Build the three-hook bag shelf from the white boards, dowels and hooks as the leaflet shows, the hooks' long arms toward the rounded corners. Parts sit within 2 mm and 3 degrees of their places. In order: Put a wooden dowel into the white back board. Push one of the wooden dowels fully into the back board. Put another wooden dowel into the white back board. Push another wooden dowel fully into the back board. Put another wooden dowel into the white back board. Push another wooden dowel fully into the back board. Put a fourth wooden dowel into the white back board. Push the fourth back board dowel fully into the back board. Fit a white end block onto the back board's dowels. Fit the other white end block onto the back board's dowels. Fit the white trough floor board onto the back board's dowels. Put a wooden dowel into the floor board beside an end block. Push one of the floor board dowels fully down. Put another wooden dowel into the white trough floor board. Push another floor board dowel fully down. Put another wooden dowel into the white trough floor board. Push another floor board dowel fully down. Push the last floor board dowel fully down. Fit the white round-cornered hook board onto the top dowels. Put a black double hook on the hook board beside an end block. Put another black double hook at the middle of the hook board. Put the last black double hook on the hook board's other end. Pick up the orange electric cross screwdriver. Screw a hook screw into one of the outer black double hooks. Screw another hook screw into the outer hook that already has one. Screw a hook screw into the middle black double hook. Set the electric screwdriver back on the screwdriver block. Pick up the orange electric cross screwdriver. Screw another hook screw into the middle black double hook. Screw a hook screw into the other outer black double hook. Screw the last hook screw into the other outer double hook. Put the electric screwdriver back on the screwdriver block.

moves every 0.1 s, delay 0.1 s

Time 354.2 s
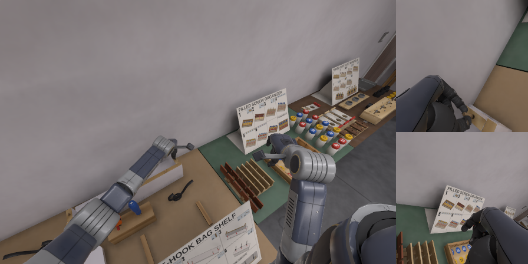C546 R568624338503596526513473595042t515508625i515586626m506544574r490540566l479539559e557638247 L473676373500600500504500400000t515465624i516445625m506456569r490459562l479460556e439616276

L499504498
hold
L499501499
hold
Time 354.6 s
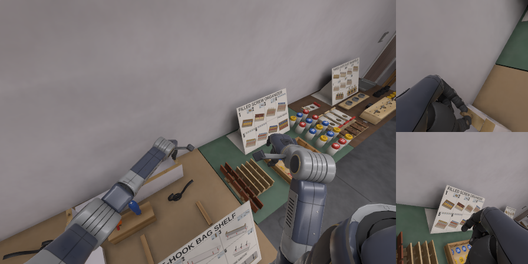C546 R568624338503596526513473595042t515508625i515586626m506544574r490540566l479539559e557638247 L473677373500600501504501400000t515465624i516445625m506456569r490459562l479460556e440616276

hold
hold
L500495498
L500490498
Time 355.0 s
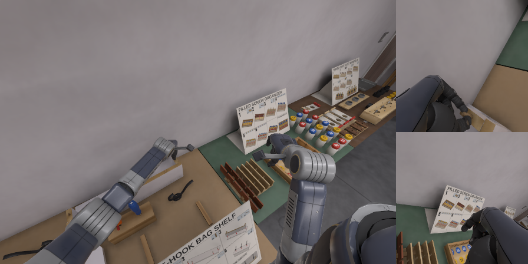C546 R568624338503596526513473595042t515508625i515586626m506544574r490540566l479539559e557638247 L473677373500600500504500400000t515465624i516445625m506456569r490459562l479460556e440616276

L499488499
L499490499
L500493498
hold
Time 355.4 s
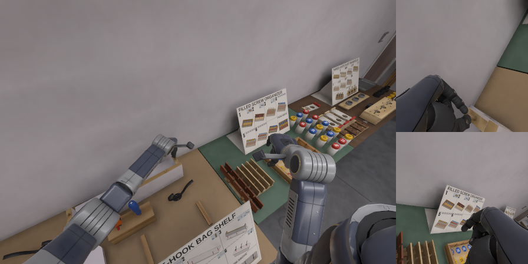C546 R568624338503596526513473595042t515508625i515586626m506544574r490540566l479539559e557638247 L473673373500600501504501400000t515463623i517447624m506457569r490459562l479460556e439616276

Lt500500501i500497501m500500505r500501504l500501504
L500500499i500499500
Lm500500502r500500501l500501501
L500500499t500499501i500499501m500500501r500500501l501500501
